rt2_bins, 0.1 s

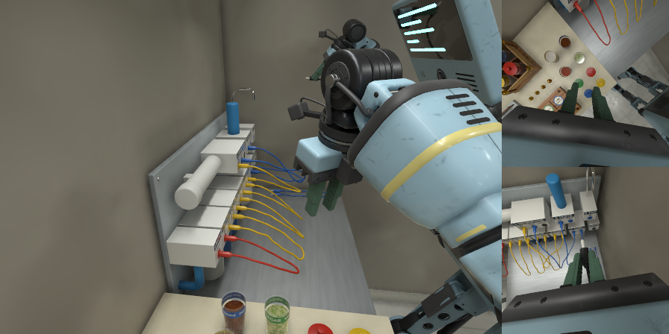R 421 -524 594, 62 -12 -77, -1 -99 15, 13. L 450 273 458, 14 -21 -97, -82 -57 0, 26. Base. Camera 496 688 693, 15 -91 -38, -99 -15 -3

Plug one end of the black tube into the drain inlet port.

0 128 128 128 128 128 128 255 128 128 128 128 128 128 195 128 128 128
